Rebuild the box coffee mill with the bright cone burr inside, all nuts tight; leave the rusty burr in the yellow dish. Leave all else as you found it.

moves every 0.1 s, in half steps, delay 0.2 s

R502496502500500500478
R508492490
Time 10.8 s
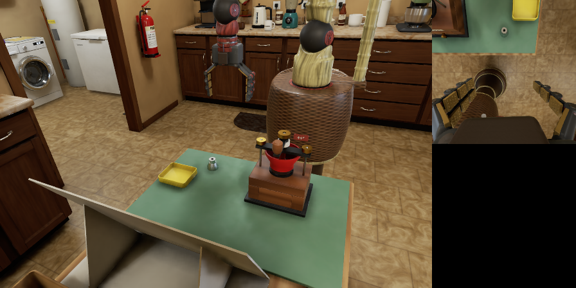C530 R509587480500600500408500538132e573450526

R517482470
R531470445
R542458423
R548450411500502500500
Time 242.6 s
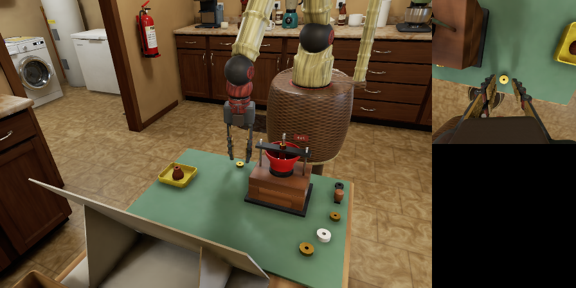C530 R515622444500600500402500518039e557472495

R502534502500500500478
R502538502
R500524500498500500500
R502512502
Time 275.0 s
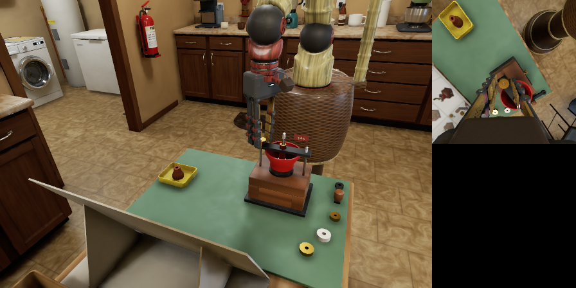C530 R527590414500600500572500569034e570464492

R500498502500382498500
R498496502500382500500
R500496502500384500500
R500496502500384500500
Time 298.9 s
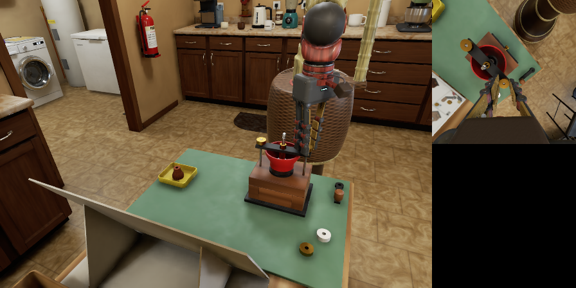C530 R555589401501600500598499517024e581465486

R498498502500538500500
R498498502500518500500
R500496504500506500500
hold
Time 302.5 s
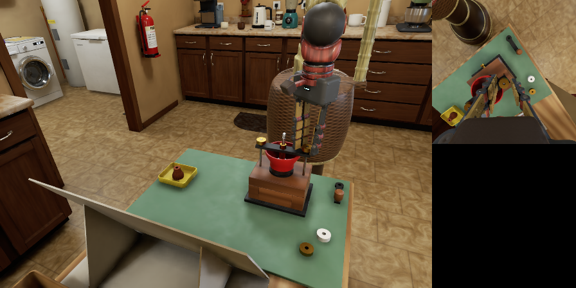C530 R554589401501600500565500424034e581465486

R498496504500462500500
R498498502500482500500
hold
hold
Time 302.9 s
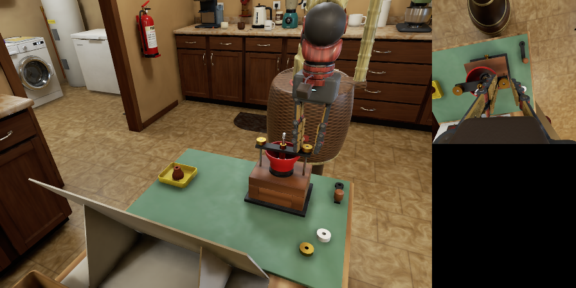C530 R554589401500600500585500447027e581465486

hold
hold
R498496504500500500494
hold
hold
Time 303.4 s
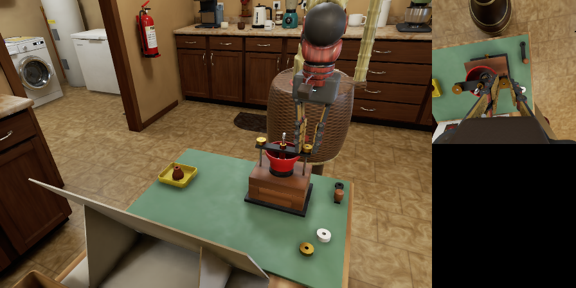C530 R554589401500600501585500448024e581465486

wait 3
R496496504
hold
hold
R496496504500546500500
R498496504500594500500
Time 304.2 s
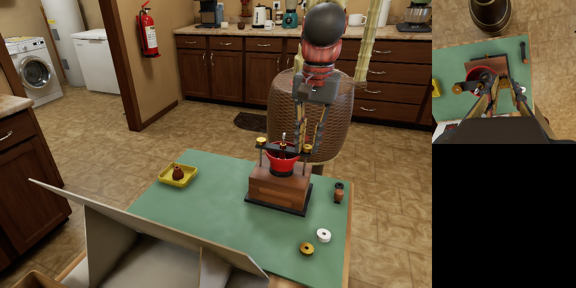C530 R554589401500600501585500448024e581465486

R498496504500616500500
R498496504500618500500
R498496504500618500500
R498496504500618500500
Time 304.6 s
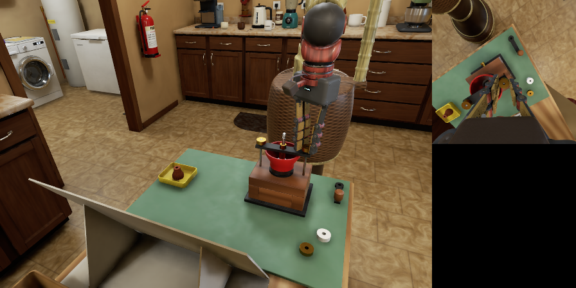C530 R554589401501600500539500408024e581465486

R498496504500616500500
R498496504500616500500
R498496504500616500500
R498496504500618500500
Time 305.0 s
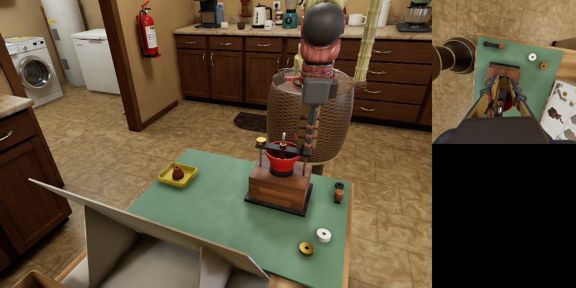C530 R554589401501600500457500410024e581465487

R498496502502618500500
R498496502502616500500
R498496502500616500500
R498496502500618500500
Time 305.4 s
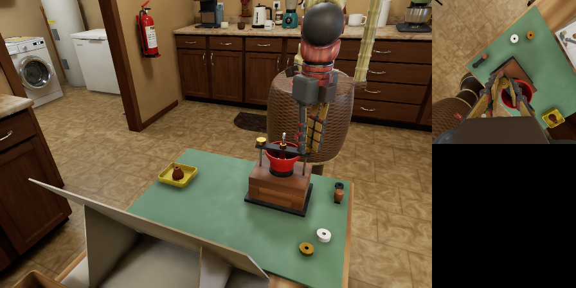C530 R554589401501600500404501471024e581465486

R498496502500618502500
R498496502500616502500
R496496502500616502500
R496496502500618500500
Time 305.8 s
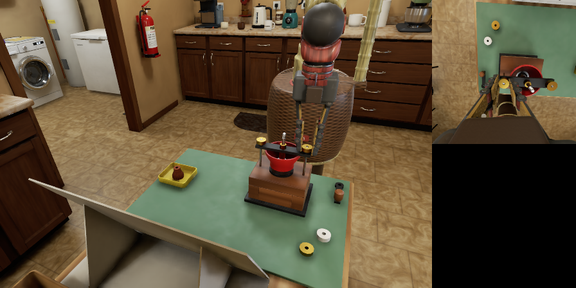C530 R554589401501600500414500552024e581465486

R496496502500618500500
R496496502500616502500
R496496502500616502500
R496496502500618502500
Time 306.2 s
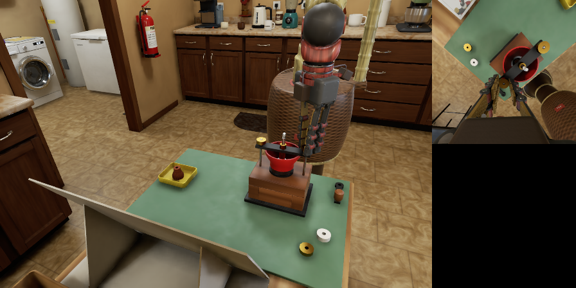C530 R555589401501600500481500598024e581465486

R496496504500618502500
R496496504500616500500
R496496504500616500500
R496496504500614502500
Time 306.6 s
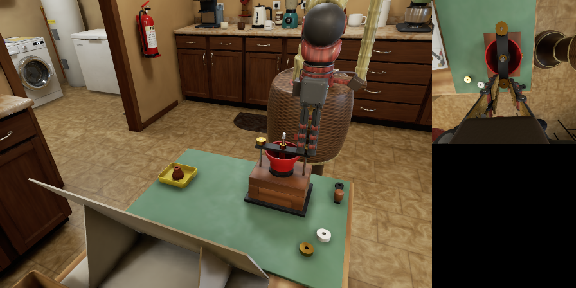C530 R555590401501600500560500580024e581465486

R496496504502602502500
R496496504502584500510
R496496504500560500500
R496496504500538502500
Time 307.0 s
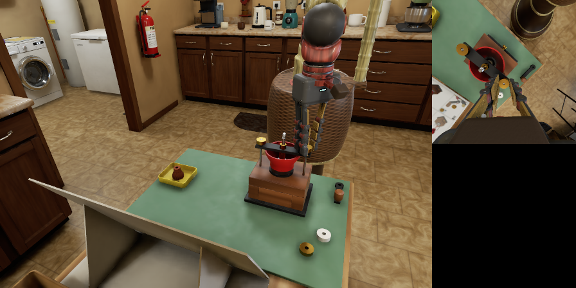C530 R555590401501600500599499510024e581465486

R496496504500518502500
R498496504500506500500
hold
hold
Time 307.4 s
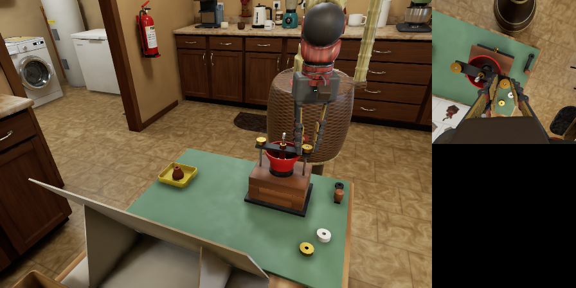C530 R554589401500600500600500492034e581465486

hold
R500498502
hold
hold
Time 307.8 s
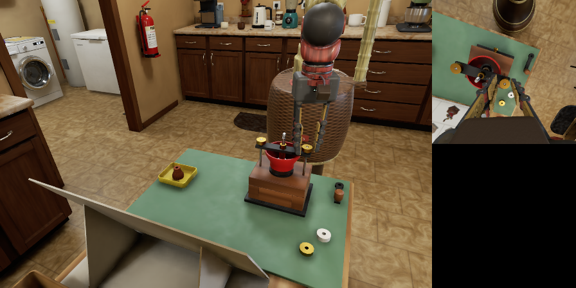C530 R554589401500600500600500492034e581465486

hold
hold
R498496504500454500500
R498496504500408500500
R498496502500386500500
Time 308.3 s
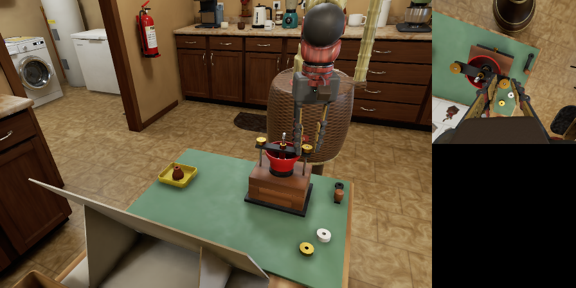C530 R554590401500600500600500503034e581465486

R500496502500384500500
R500496502500382500500
R500496504500382498500
R498496504500384498500
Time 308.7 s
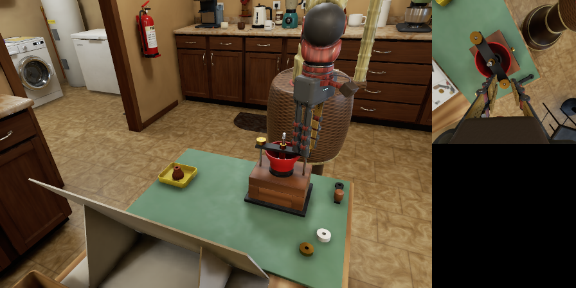C530 R554589401500600500565500576034e581465486

R498498504500384500500
R498498502498384500500
R500496502500382500500
R498496502500382500500
